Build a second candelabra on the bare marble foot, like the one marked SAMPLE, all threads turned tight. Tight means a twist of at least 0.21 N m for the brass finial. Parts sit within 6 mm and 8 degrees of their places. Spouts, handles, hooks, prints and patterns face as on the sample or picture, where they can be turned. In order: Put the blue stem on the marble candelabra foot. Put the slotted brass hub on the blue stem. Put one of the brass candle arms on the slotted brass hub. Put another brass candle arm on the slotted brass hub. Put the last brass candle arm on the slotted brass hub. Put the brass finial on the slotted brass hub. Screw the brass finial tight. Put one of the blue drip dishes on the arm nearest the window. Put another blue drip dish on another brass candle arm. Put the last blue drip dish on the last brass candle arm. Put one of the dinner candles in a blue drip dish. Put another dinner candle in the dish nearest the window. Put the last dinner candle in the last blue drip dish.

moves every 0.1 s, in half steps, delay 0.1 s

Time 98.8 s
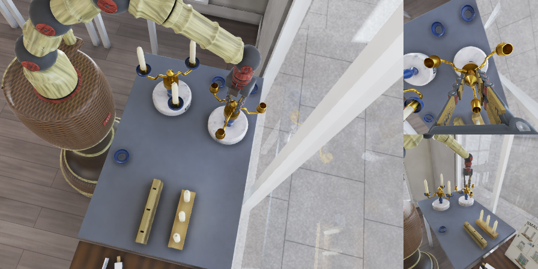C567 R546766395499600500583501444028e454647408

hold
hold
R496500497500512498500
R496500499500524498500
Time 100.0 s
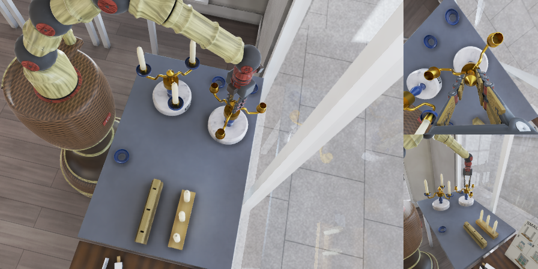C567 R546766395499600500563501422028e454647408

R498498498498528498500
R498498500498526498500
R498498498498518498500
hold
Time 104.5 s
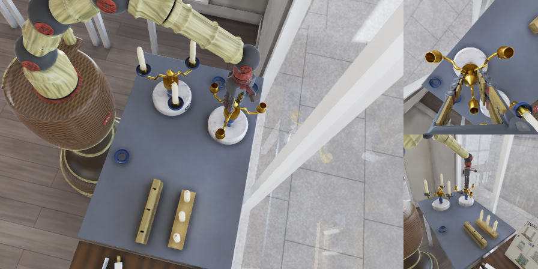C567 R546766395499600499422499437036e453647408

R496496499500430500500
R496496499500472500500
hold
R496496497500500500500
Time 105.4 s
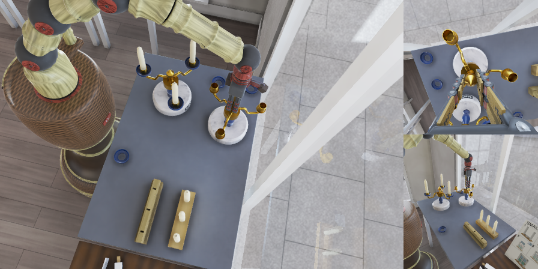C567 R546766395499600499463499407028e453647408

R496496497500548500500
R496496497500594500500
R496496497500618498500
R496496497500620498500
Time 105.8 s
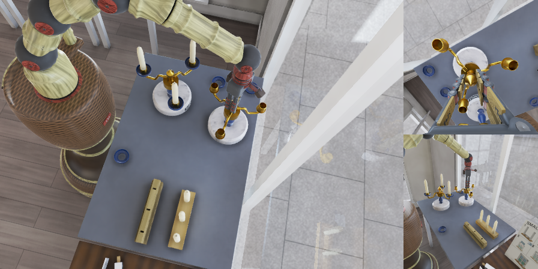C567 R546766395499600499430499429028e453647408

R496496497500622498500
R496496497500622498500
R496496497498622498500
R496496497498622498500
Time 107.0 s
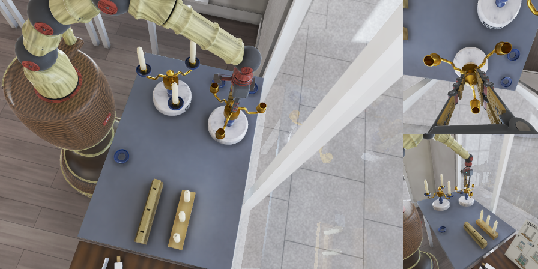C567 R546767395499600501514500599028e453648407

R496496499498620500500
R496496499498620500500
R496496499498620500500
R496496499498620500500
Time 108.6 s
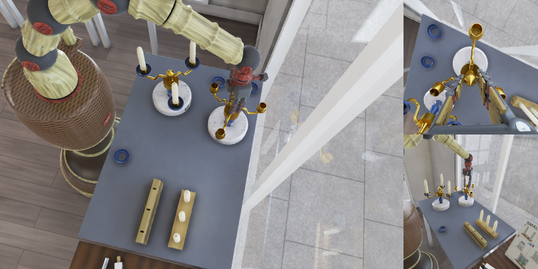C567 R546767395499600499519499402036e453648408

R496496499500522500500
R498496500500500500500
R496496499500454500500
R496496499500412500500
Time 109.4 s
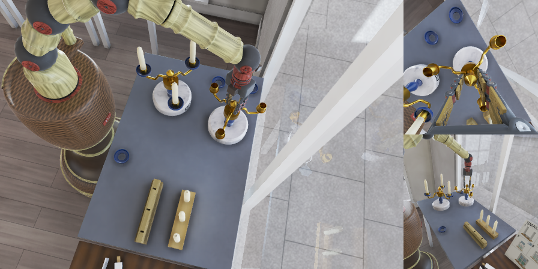C567 R546767395500600499577500437036e453648408

R496496499500380502500
R496496499502380500500
R498494500502382500500
R496496497500382500500
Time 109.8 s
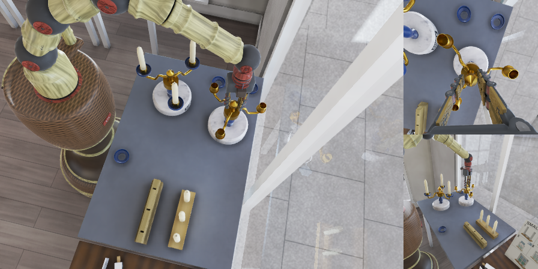C567 R546767395499600500599501515036e453648408

R496496497500380500500
R496498499500380502500
R498496500500380502500
R498496500500380502500
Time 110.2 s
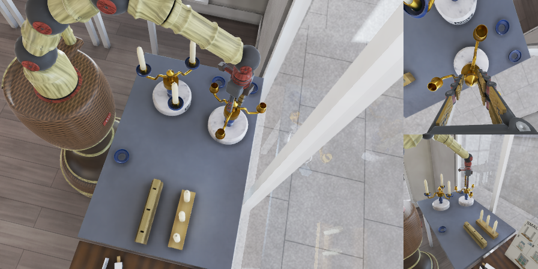C567 R546767395499600499555501583036e453648408

R498496500500380500500
R496496499500380500500
R496496499500380500500
R496496499500380502500
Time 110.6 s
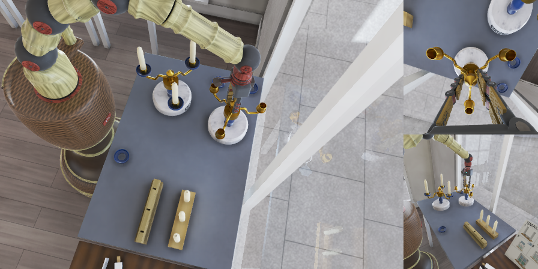C567 R546766395499600499475501597036e453648408

R498498500500380502500
R498496500500380500500
R498496498500380500500
R496496497500382500500
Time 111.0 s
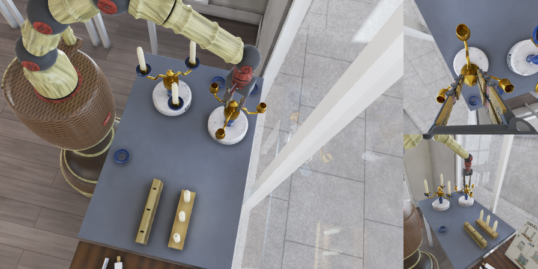C567 R546767395499600499411500546036e453648408

R496496499500382502500
R496496499500380502500
R498496500500380500500
R496496499502380500485
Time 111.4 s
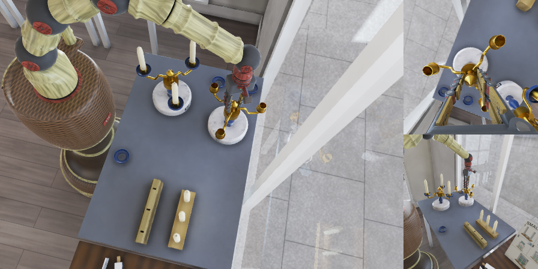C567 R546767395499600499406499465036e453648408

R496496499500380500500
R496496499500388502500
R498496500500426500500
hold
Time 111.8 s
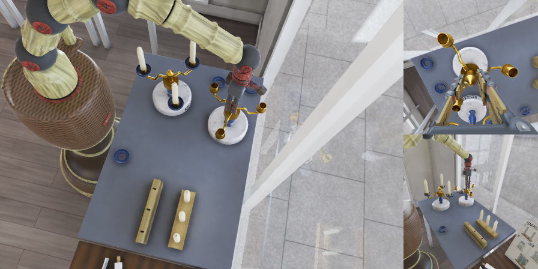C567 R546766395499600499459499409036e453648408

Re517502497
R496496499500500500500
hold
hold
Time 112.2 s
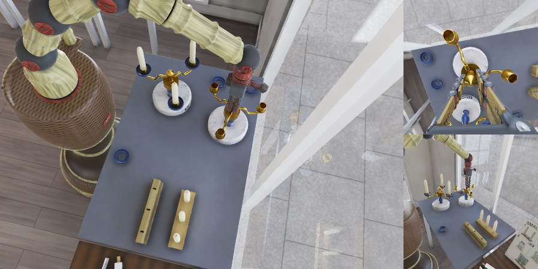C567 R546766395499600499465499407028e453647408

R496496499500500500490
hold
hold
R496496497500548500500
R496496497500594500500
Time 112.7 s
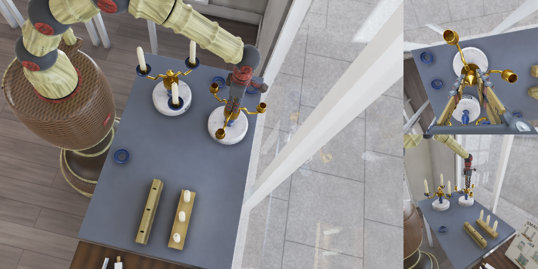C567 R546767395499600499463499407028e453647408

R496496499500618500500
R496496499500618498500
R496496499500620498500
R496496499500620498500
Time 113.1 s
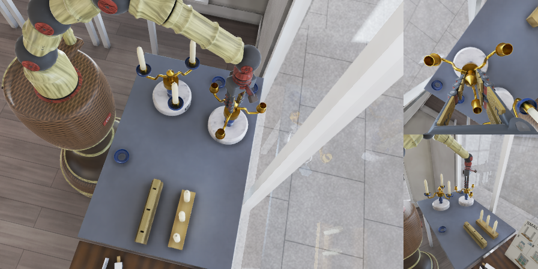C567 R546767395499600499407499463028e453648408

R496496499500620498500
R496496499498620498500
R496496499498620498500
R496496499498620498500
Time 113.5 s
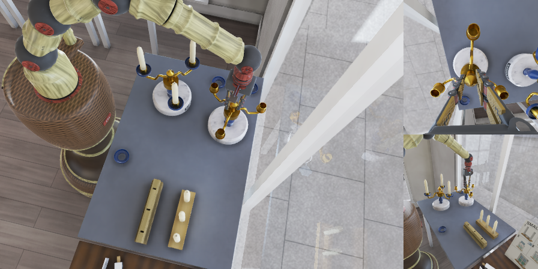C567 R546767395498600500410499544028e454648408

R496498499498620498500
R496496499498620498500
R496496499498620498500
R496496499496620497500
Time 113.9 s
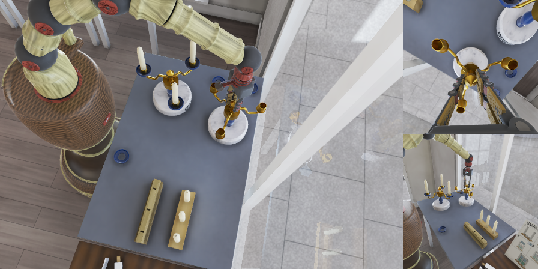C567 R546767395498600500473499596028e454648408

R496496499496620497500
R496496499496618497500
R496496497498618500500
R496496497498620500500
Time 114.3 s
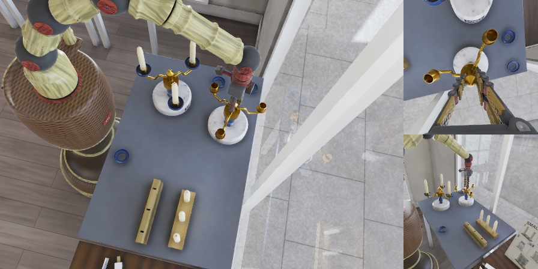C567 R546767395499600500553500585028e453648408

R496496497498620500500
R496496497498620500500
R496496497498620500500
R496496497498620500500
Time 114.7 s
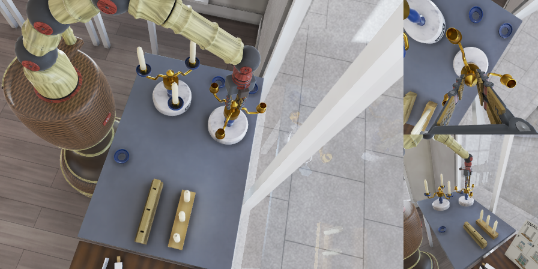C567 R546767395499600500598501518028e453648408

R496496497498620500500
R496496497498620500500
R496496497498620500500
R496496497498614500510
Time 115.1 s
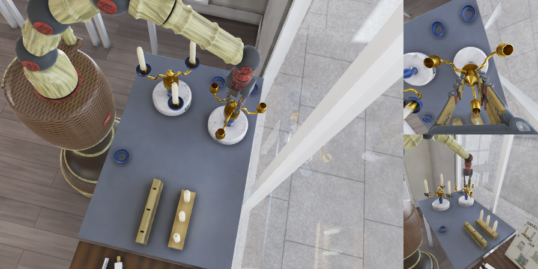C567 R546767395499600500579501439028e453648408

R496496497498588500508
R496496497498560500500
R496496497498544500500
R496498499498540500500
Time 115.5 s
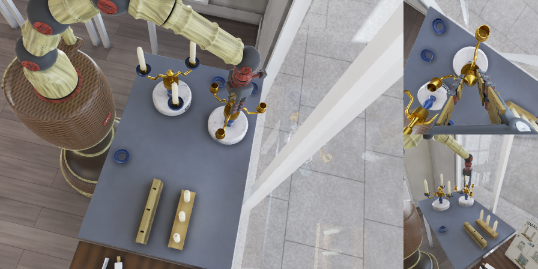C567 R546767395499600500533500406035e453648408

R498498502500540500500
R498498502500536500500
R498496500500522500500
R496496497500500500500
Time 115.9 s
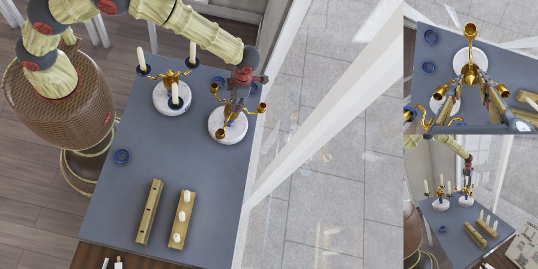C567 R546767395499600500508500400036e454648408

R496494497500454500500
R496496499500412500500
R498496500500386500500
R498496500500380500500
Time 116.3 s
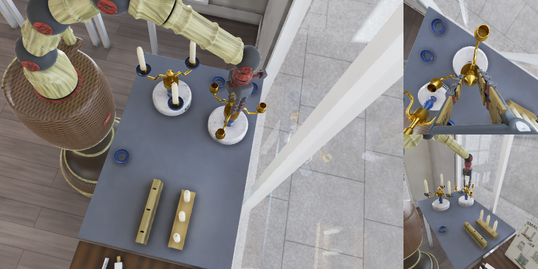C567 R546767395499600499545500411036e453648408

R498496500500380500500
R496496499500380500500
R496496499500380502500
R496496497500380502500
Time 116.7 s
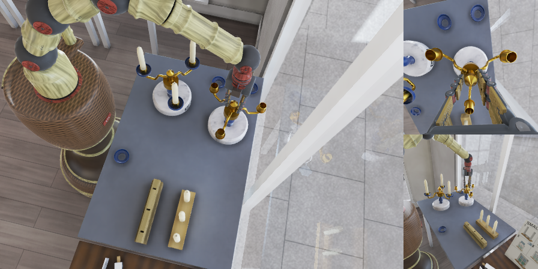C567 R546767395500600499596500474036e453648408

R496498499500380502500
R496496499502382500500
R498496500502382500500
R498496498500380500500
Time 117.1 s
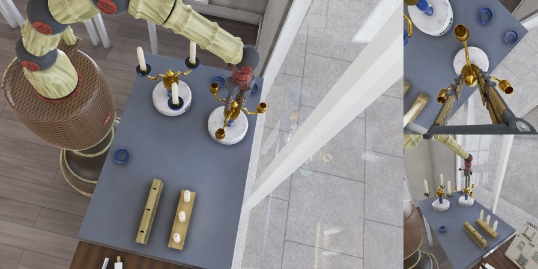C567 R546767395499600500584501554036e453648408

R496498499500380502500
R496496499500380502500
R498496500500380500500
R498496498500380500500
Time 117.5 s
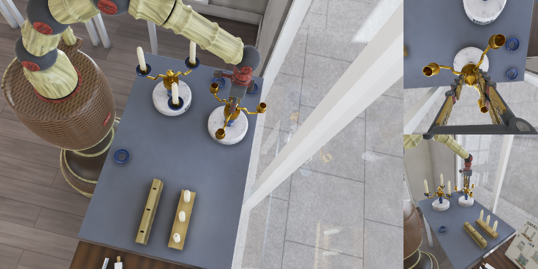C567 R546767395499600499516501599036e453648408

R496496499500380500500
R496496499500380502500
R496496499500380502500
R498496500500380500500
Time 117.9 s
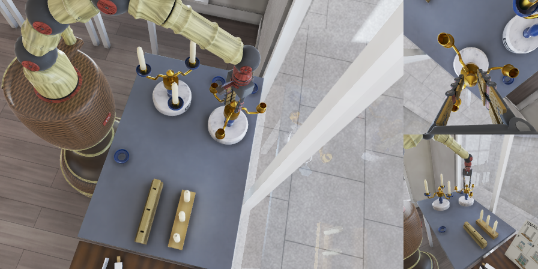C567 R546767395499600499438500578036e453648408

R498496500500380500500
R496496499500380500500
R496496499500380502500
R496496497500382502500
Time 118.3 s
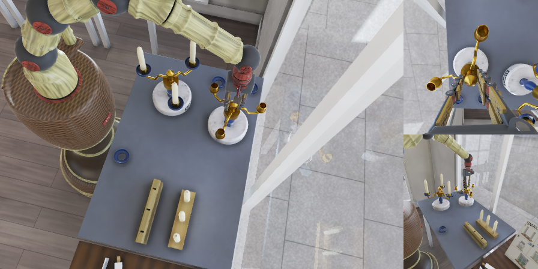C567 R546767395499600499400499506036e453648408

R498496498500382500500
R498496500502380500485
R496496499500380500500
R496496499500388500500
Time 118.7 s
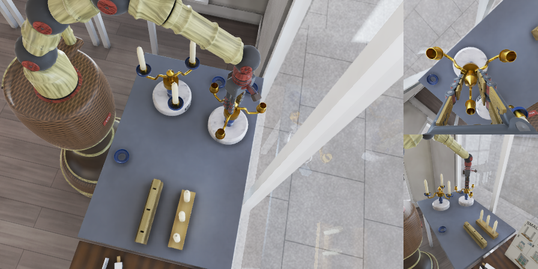C567 R546767395499600500429499430036e453648408

R496496499500426500500
Re519504498
hold
R496496497500500500500
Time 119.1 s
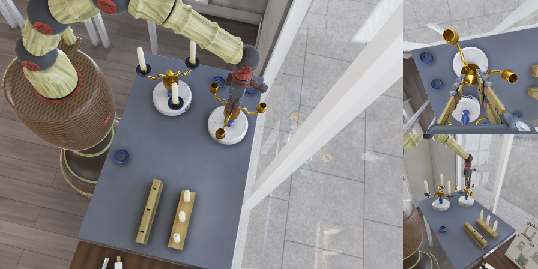C567 R546767395499600499465499406028e453648408

hold
R496496497500500500490
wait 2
R496496497500548500500
R496496497500594500500
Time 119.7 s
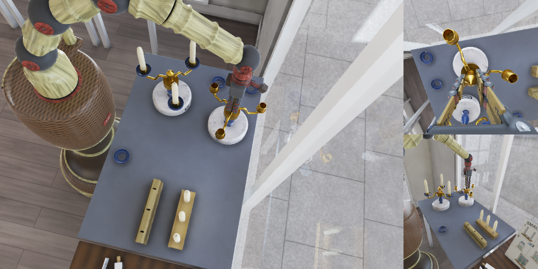C567 R546767395499600499463499407028e453648408

R496496497500618500500
R496496497500620498500
R496496497500622498500
R496496497498622498500
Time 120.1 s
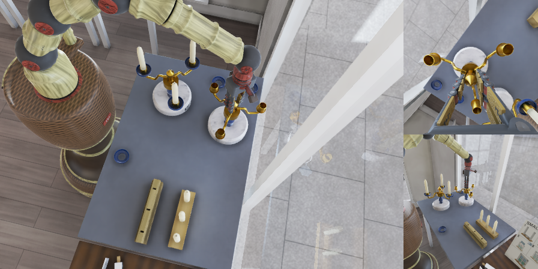C567 R546767395499600500408499462028e454648408

R496496497498622498500
R496496497498622498500
R496496497498622498500
R496496497498622498500
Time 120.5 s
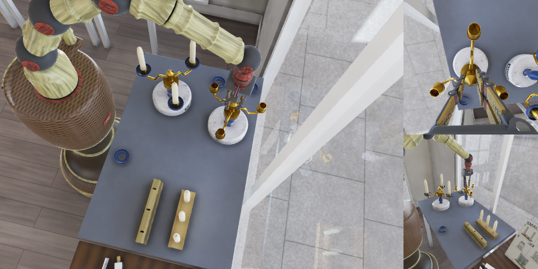C567 R546767395498600500410499543028e454648408

R496496497498622498500
R496496497498622498500
R496496499496622497500
R496496499496622497500
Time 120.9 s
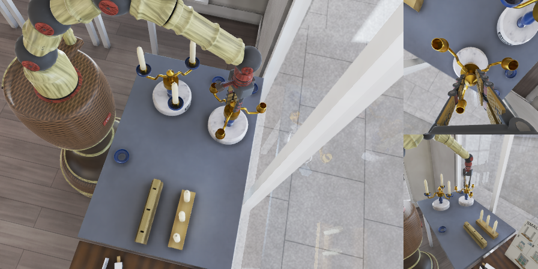C567 R546767395498600501472499596028e454648407

R496496499496622497500
R496496499496620497500
R496496499496620499500
R496496499498620500500
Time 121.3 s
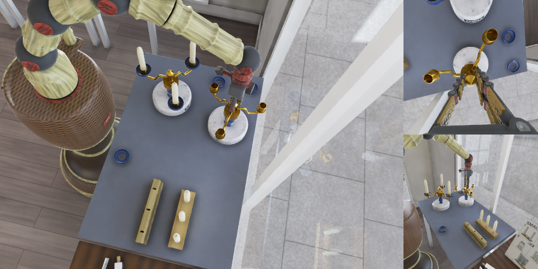C567 R546767395499600500553500585028e454648408

R496496499498620500500
R496496499498620500500
R496496499498620500500
R496496499498614500500
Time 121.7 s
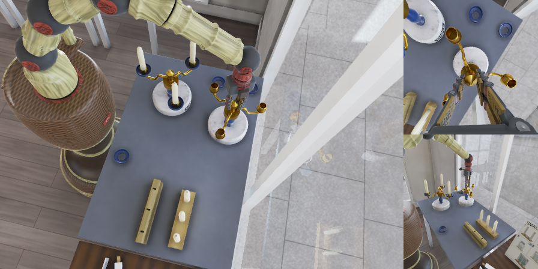C567 R546767395499600500599501517028e453648408

R496496499498588500500
R496496499498560500500
R496496499498544500500
R496496499500540500500
